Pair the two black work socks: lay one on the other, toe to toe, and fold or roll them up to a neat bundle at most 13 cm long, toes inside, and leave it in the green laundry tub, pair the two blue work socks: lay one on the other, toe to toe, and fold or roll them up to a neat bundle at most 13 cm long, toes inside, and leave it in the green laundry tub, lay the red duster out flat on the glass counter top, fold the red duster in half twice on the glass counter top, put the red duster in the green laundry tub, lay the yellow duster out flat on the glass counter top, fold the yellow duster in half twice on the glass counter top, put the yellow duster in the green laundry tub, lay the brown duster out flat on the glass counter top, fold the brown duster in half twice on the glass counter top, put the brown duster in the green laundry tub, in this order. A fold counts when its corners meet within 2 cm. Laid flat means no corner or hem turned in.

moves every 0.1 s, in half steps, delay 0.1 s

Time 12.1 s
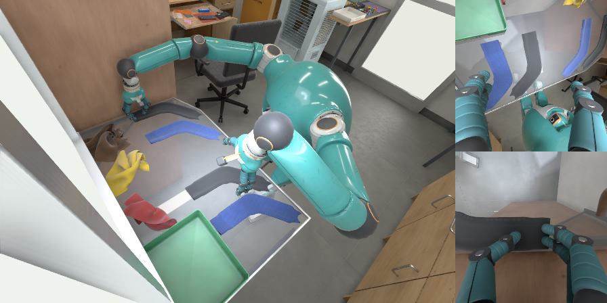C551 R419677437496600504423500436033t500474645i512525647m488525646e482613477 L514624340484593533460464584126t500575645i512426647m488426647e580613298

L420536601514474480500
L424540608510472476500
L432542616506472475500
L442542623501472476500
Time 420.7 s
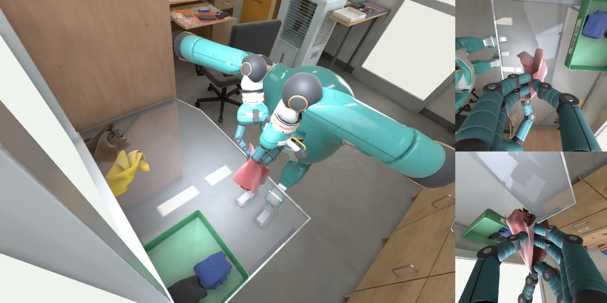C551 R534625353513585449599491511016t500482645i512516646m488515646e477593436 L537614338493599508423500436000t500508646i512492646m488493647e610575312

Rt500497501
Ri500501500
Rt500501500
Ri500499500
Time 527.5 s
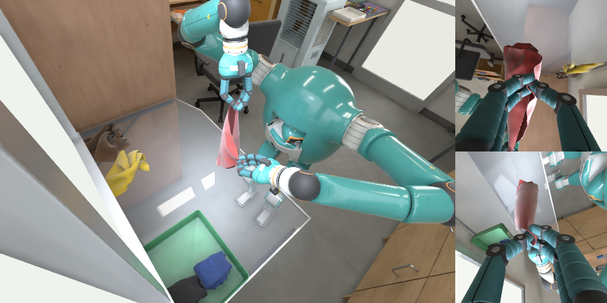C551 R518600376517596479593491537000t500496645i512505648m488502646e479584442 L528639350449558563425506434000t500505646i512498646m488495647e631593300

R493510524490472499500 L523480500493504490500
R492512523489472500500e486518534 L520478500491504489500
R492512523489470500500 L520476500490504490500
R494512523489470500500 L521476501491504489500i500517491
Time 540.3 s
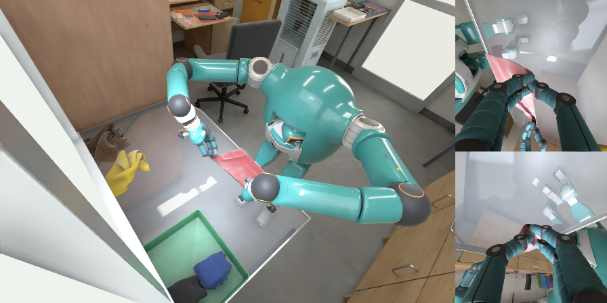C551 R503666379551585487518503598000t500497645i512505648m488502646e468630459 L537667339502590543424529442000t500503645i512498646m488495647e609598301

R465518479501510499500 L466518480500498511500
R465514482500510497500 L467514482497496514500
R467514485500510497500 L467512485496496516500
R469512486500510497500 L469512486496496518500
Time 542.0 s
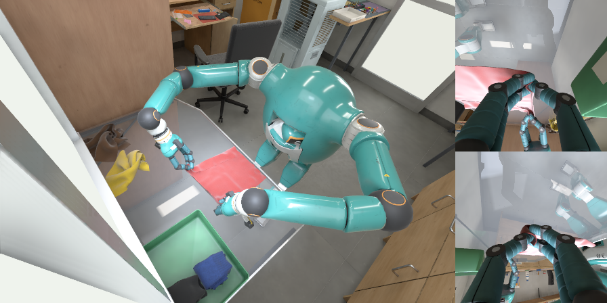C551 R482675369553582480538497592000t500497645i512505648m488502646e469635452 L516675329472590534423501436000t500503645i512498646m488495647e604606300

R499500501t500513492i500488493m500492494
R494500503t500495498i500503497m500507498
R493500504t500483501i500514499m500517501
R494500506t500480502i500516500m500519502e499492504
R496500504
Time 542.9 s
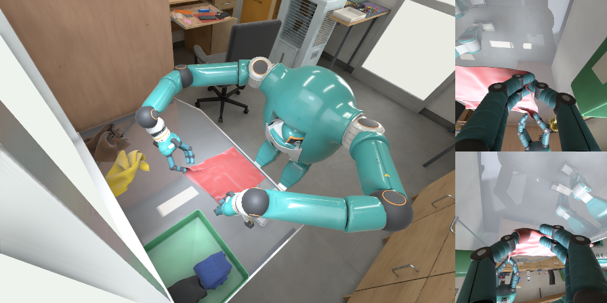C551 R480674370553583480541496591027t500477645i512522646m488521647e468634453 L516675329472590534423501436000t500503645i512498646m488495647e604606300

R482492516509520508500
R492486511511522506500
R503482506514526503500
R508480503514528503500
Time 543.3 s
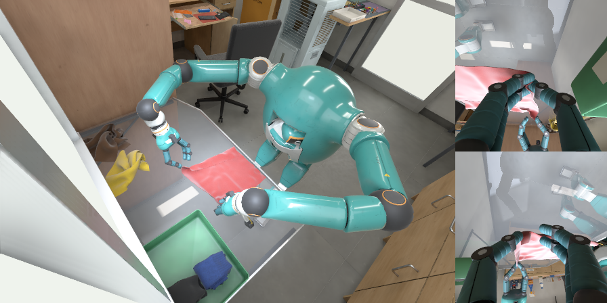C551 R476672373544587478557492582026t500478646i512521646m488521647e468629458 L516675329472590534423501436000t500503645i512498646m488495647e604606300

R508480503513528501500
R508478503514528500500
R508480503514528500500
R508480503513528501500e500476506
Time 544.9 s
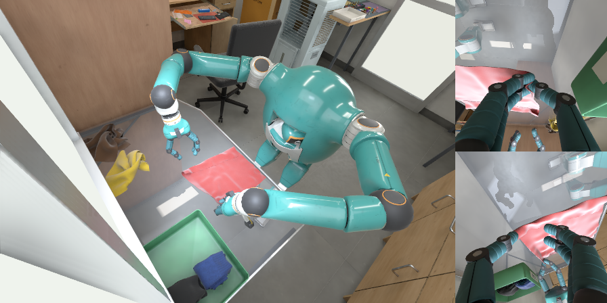C551 R480662375529594481591479537046t500468646i512531647m488531647e468620458 L516675329472590534423501436000t500503645i512498646m488495647e604605300

R504502496507522504500
R506502494509526506500
R504502493510528507500
R506502491510528507500
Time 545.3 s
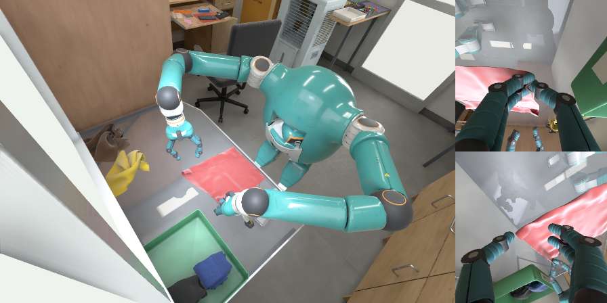C551 R481663373523596482596481519055t500463646i512535647m488536647e468619457 L516675329472590534423501436000t500503645i512498646m488495647e604605300

R507504493510530507500e501486484
R508504491510532507500
R507504493511532508500
R506504491513532507500
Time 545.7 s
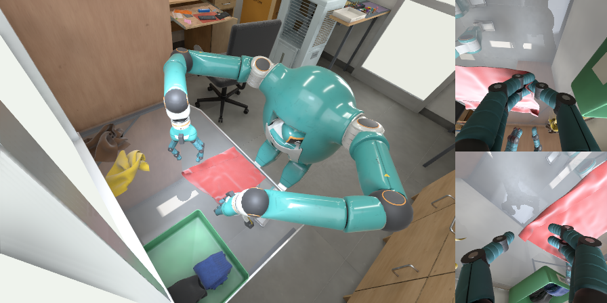C551 R483663372514598486599485496055t500463646i512536647m488536647e468617453 L516675329473590534423501436000t500503645i512498646m488495647e604606300

R507504490513534507500
R507504490511536508500
R508504489511536508500
R507502490511536508500
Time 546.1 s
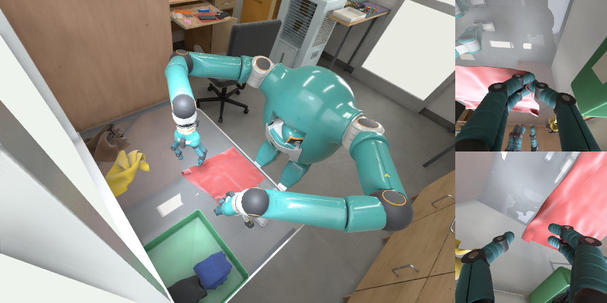C551 R484664370504600493594494466055t500463646i512536647m488536647e469616445 L516675329472590534423501436000t500503645i512498646m488495647e604606300

R507504490513534507500
R507504490514536508500
R507504490514536508500
R507504490511534508500e511488463
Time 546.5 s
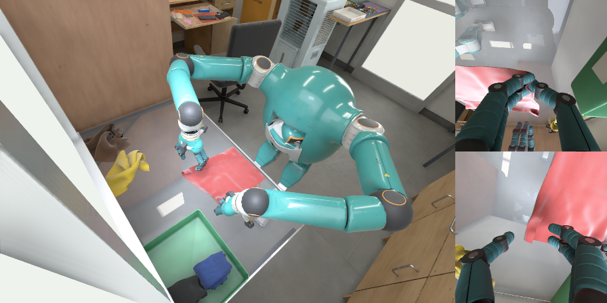C551 R485665368499600502584502445055t500463646i512536647m488536647e471615439 L516675329472590534423501436000t500503645i512498646m488495647e604606300

R507504490511534508500
R507504490511534508500
R507504490511534508500
R506504491511532508500
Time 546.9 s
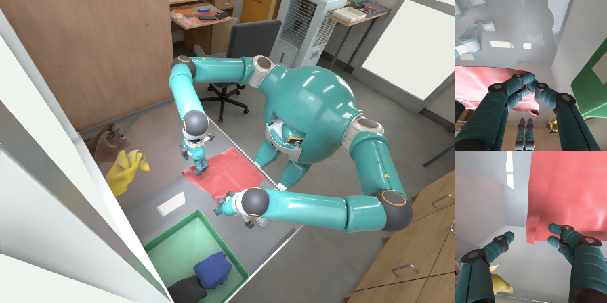C551 R487666366494599513564514424055t500463646i512536647m488536647e474613430 L516675329472590534423501436000t500503645i512498646m488495647e604606300

R506504491510530507500e515484467
R506504491510528507500e517478469
R506502491509528506500e515482473
R504504493509526506500
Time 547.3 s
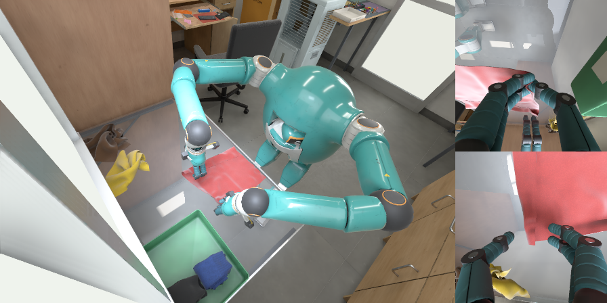C551 R488667364493598521547522414055t500463646i512536647m488536647e476611425 L516675329472590534423501436000t500503645i512498646m488495647e604606300

R503502494509524506500e513492479
R503504494507522504500e514486477
R503502494507520504500
R503502494507516504500
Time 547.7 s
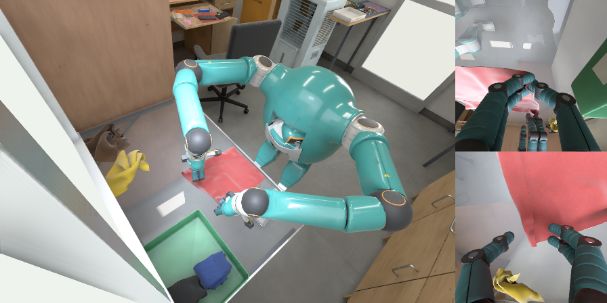C551 R489667363494596529527529408055t500463646i512536647m488536647e480608419 L516675329472590534423501436000t500503645i512498646m488495647e604605300

R503504497504514504500
R500508503
R497516511500502500500
R496520516
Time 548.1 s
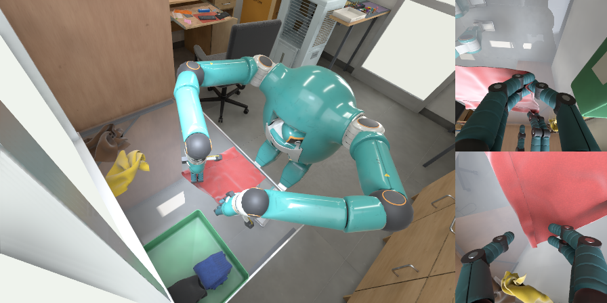C551 R489668363494595532519532407055t500463646i512536647m488536647e481609417 L516675329472590534423501436000t500503645i512498646m488495647e604605300

R496520516
R496520516
R496518516
R493510518
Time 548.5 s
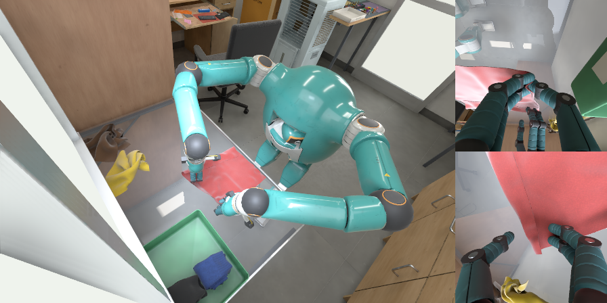C551 R488673366494595532519532407055t500463646i512536647m488536647e479611420 L516675329472590534423501436000t500503645i512498646m488495647e604605300

R492504523
R490500524e490492521
R490500524e492490520
R490498524
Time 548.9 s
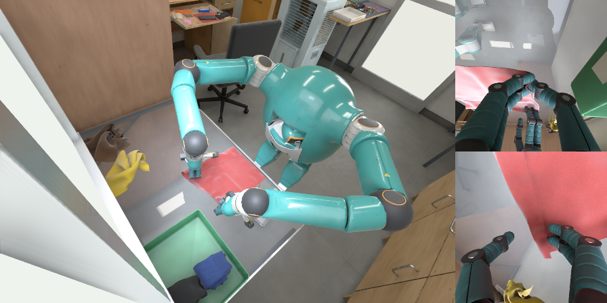C551 R486674371494595532519533407055t500463646i512536647m488536647e476610426 L516675329473590534423501436000t500503645i512498646m488495647e604606300

R490498524 L500498500
R489500525
R492500525
R503500528
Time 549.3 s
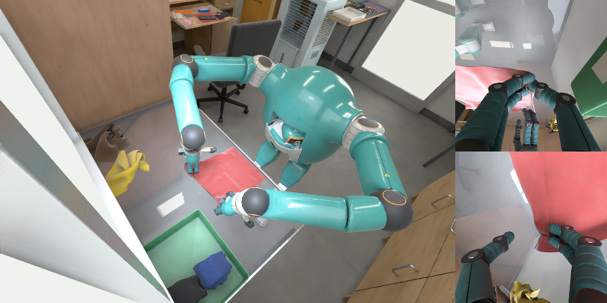C551 R484674377494595532519532407055t500463646i512536647m488536647e474610431 L516675329472590534423501436000t500503645i512498646m488495647e604606300

R516500532
R523500534
R524500532
R523500531
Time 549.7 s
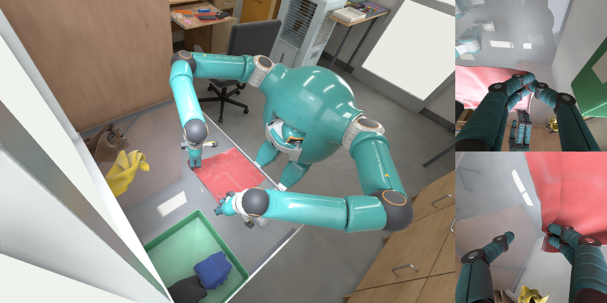C551 R487674383494595532519532407055t500463646i512536647m488536647e472609435 L516675329472590534423501436000t500503645i512498646m488495647e604606300

R523500531
R527500532
R533500532
R534500531e499492513
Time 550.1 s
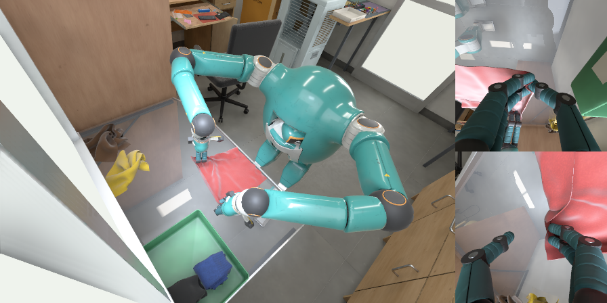C551 R492674389494595532519532407055t500463646i512536647m488536647e471609440 L516675329472590534423501436000t500503645i512498646m488495647e604606300

R535500530e499492513
R534500531e499490513
R534500531e499492510
R535500530
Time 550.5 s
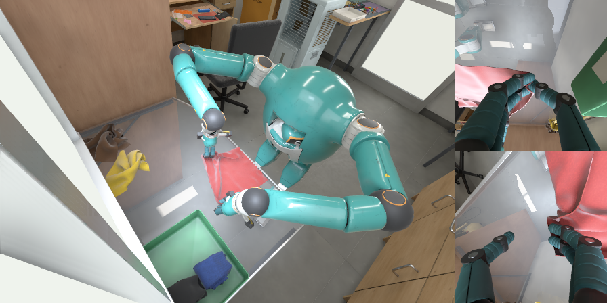C551 R500674396494595532519532407056t500463646i512536647m488537647e471607443 L516675329472590534423501436000t500503645i512498646m488495647e604606300

R535498530
R534498531
R535500532
R537500534
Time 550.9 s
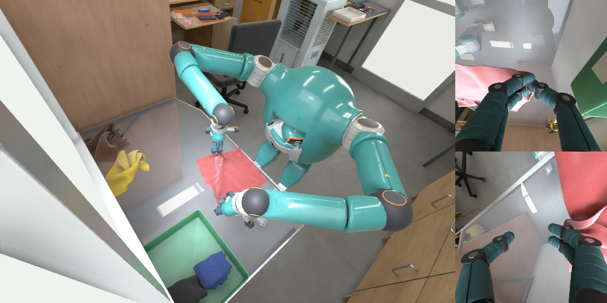C551 R507674403494595532519532407056t500463646i512536647m488536647e471606445 L516675329472590534423501436000t500503645i512498646m488495647e604606300

R535500535
R534500534
R533500532
R516492530
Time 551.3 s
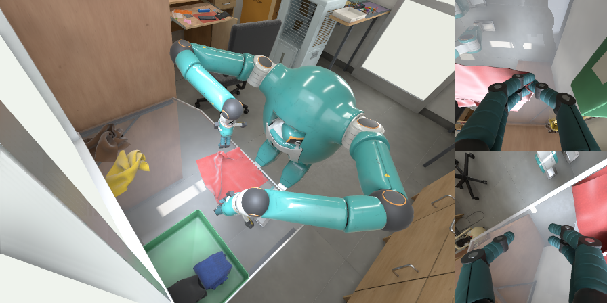C551 R515674410494595532519532407056t500463646i512536647m488536647e471606447 L516675329472590534423501436000t500503645i512498646m488495647e604606300

R497486525
R486482523
R482480518
R466464492
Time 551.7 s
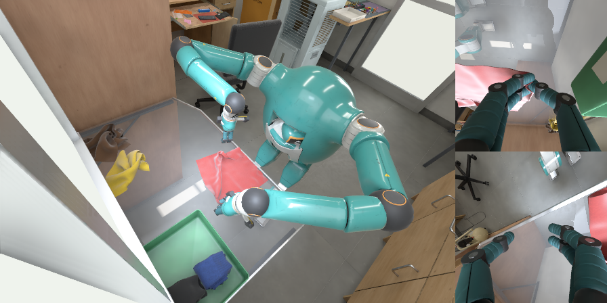C551 R515671416494595532519532407056t500463646i512536647m488536647e470604454 L516675329472590534423501436000t500503645i512498646m488495647e604606300

R449446463
R440436449e508472497
R443442452
R465464470
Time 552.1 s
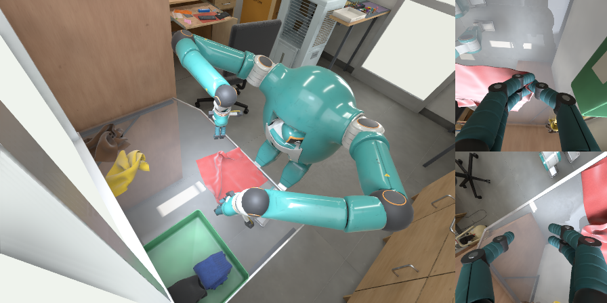C551 R506661411495595532519532407055t500463646i512536647m488536647e471600455 L516675329472590534423501436000t500503645i512498646m488495647e604606300

R487488490
hold
hold
R499502496499506501500t500508500i500492500m500491500
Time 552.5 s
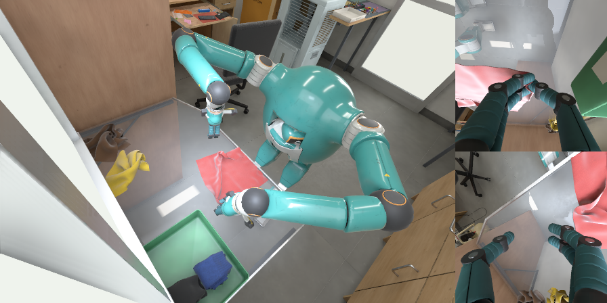C551 R502656407495595532520532407055t500463646i512536647m488536647e472598454 L516675329472590534423501436000t500503645i512498646m488495647e604606300

R499504490497512503500t500512500i500488500m500488500
R499506487497518503500t500512500i500488500m500488500
R497508486496520501500t500505500i500496500m500496500
R494508483494524503500t500507498i500495499m500494499
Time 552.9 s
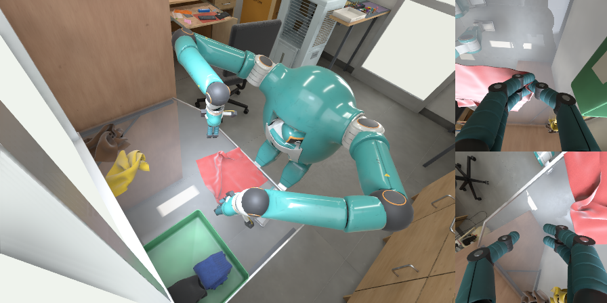C551 R501657405496595531512531406035t500474646i512526647m488526647e472599454 L516675329472590534423501436000t500503645i512498646m488495647e604606300

R494508480493526504500t500504500i500497500m500496500
R496510479493528504500i500495500m500495500
R496512479493530504500t500503499i500497499m500497499
R494510477493532504500t500512496i500490497m500490497
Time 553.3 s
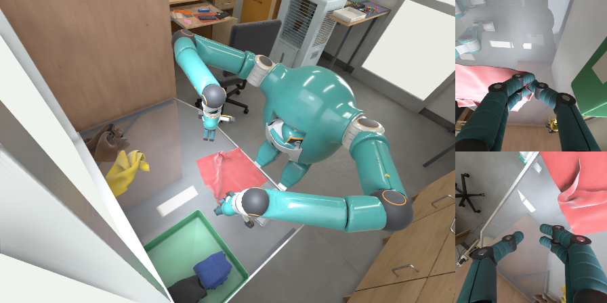C551 R500659400499596527490527404024t500479645i512521646m488520647e471600453 L516675329472590534423501436000t500503645i512498646m488495647e604606300

R494510475490532504500t500503500i500498500m500498500
R494512475490534504500t500505499i500496499m500496499e501496499
R494512475492534506500t500494503i500503502m500504502
R493510473492534506500
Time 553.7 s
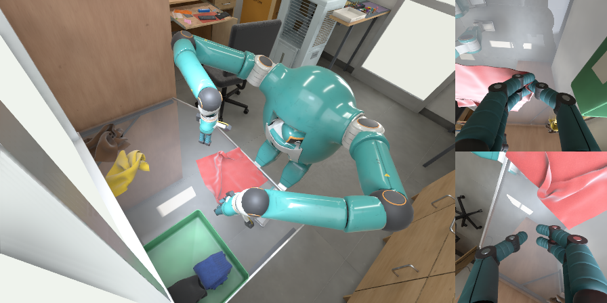C551 R499662395502598521468521407013t500485644i512516645m488516645e471600452 L516675329472590534423501436000t500503645i512498646m488495647e604606300

R493512473490536504500t500495501m500503501
R494512475490536504500
R494510475493534504500t500499500i500501500
R494510475493534504500
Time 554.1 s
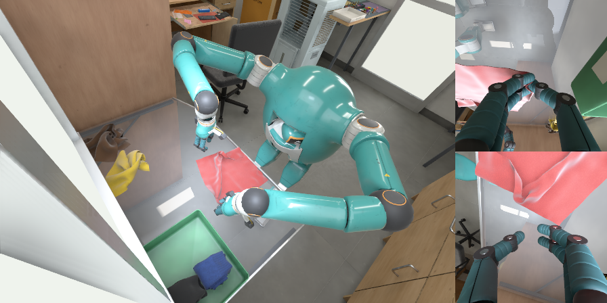C551 R498664390503599514444514418021t500481645i512518647m488519647e471601451 L516675329472590534423501436000t500503645i512498646m488495647e604606300

R494512475492534506500
R494512477492532506500
R496510479493530504500
R496510479493528504500
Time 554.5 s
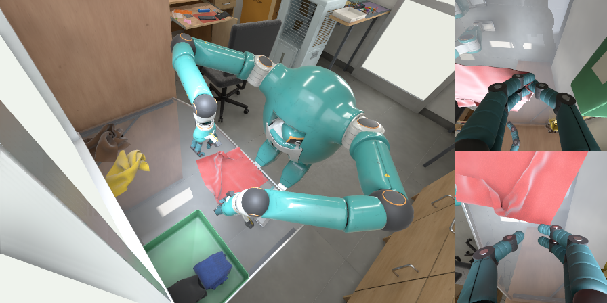C551 R497666384502600508425507434022t500480646i512519647m488519647e471602449 L516675329472590534423501436000t500503645i512498646m488495647e604606300

R497510480493526504500
R497508483494524503500e501496496
R496506484494522503500
R497504486494518503500
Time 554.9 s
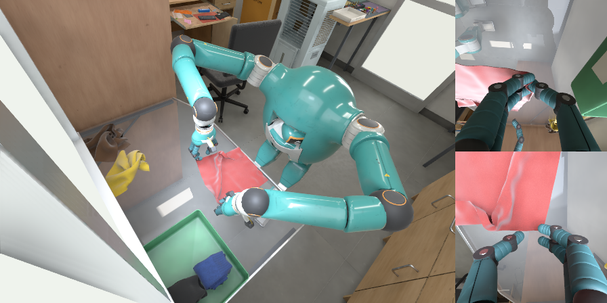C551 R496668380501600503414503450022t500480646i512519647m488519647e471602448 L516675329472590534423501436000t500503645i512498646m488495647e604606300

R497504489496514501500
R499504493497508500500
hold
R500500500
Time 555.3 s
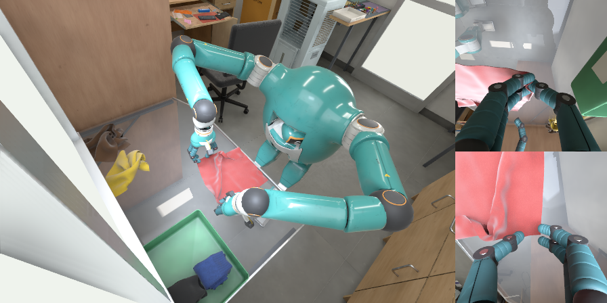C551 R495669377500600500409500459022t500480646i512519647m488519647e471602447 L516675329472590534423501436000t500503645i512498646m488495647e604606300

hold
R500502500
R501512501500502500500
R503522503
R503528503500502500500
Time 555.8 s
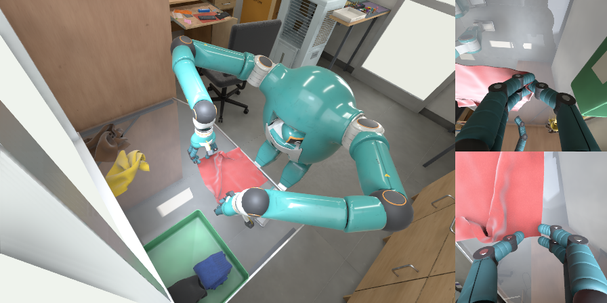C551 R495671377500600500408500460022t500480646i512519647m488519647e471602447 L516675329472590534423501436000t500503645i512498646m488495647e604606300

R503528503
R503522500500502500500
R501516499
R500512500
